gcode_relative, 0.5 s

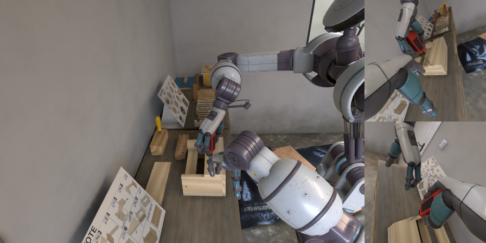R 563 145 1115, 8 0 -100, 65 76 5, 35, tips 9 28 152, 30 79 154, 6 87 155. L 508 307 1084, 0 0 -100, -53 85 0, 115, tips 21 10 153, 30 -125 155, 6 -126 155. Base. Camera 536 945 1704, 14 -86 -49, -99 -11 -9

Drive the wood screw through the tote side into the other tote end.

T1 G91 G1 X-0.7 Y0.0 Z-3.3 A0.0 B0.0 C0.0 S19.9
T2 G91 G1 X0.0 Y0.0 Z0.0 A0.0 B0.0 C0.0 S114.8
